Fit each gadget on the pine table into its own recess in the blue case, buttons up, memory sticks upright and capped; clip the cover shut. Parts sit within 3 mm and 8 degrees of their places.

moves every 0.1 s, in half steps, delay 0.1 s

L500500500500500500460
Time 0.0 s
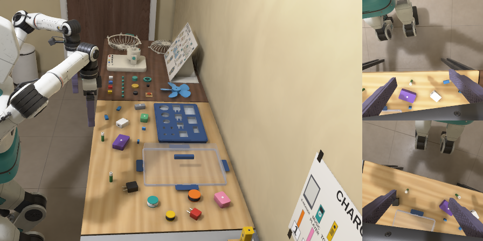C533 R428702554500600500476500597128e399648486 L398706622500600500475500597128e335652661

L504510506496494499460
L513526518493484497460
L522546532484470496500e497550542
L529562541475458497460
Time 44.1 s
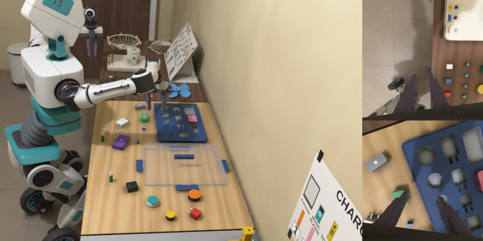C533 R489757662509600502594492468072e477677587 L387735771500600500596500528026e315685761

R445526503496468509500
R471530502500478506500
R489520500500490504500
hold
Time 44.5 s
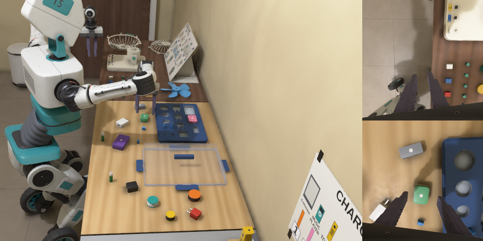C533 R477762662501600500600499494072e478680588 L387735771500600500596500528026e315685761

hold
hold
R500510500500500500486
R500522500
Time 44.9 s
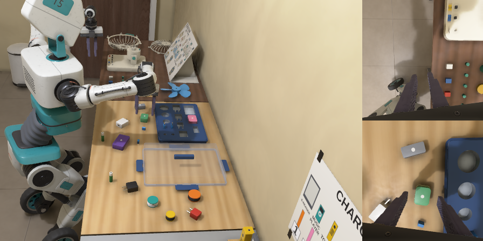C533 R476763662500600500600500495072e478680588 L387735771500600500596500528026e315685761

R500526500e500502506
R500522500e500502504
R500512500
hold
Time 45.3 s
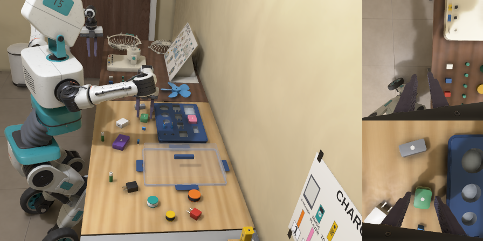C533 R476768662500600500600500495058e478681589 L387735771500600500596500528026e315685761

hold
hold
R500500500500500500470
hold
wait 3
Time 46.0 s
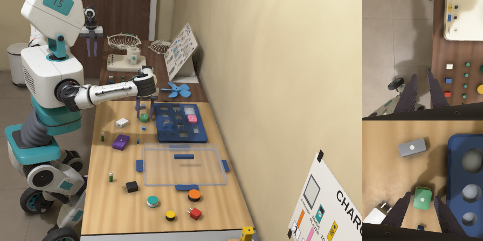C533 R476768662500600500600500495049e478682589 L387735771500600500596500528026e315685761

hold
R500488500
R500466500
R508446497
